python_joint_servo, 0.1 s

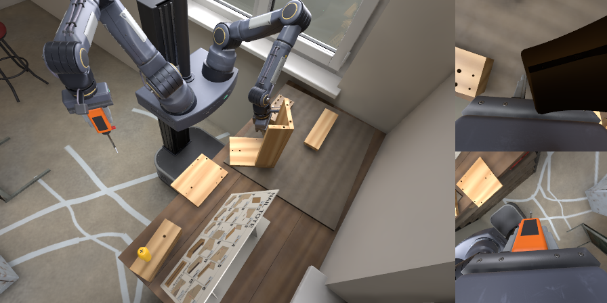R joints 10 -31 -34 101 -32 91 -17, 100 -501 354, 0 0 -100, -50 -87 0, 42. L joints -10 56 26 110 -86 53 115, 448 21 61, 33 11 -94, 31 -95 0, 18. Torso joints 590. Base. Camera 653 -681 970, -26 47 -84, 79 60 9
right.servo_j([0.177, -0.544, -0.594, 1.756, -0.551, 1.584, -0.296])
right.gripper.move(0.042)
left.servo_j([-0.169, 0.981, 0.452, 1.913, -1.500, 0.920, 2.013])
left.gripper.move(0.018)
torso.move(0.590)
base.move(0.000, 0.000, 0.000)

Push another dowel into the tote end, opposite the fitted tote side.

right.servo_j([0.178, -0.542, -0.590, 1.751, -0.550, 1.590, -0.295])
right.gripper.move(0.032)
left.servo_j([-0.167, 1.005, 0.438, 1.904, -1.514, 0.911, 2.022])
torso.move(0.589)
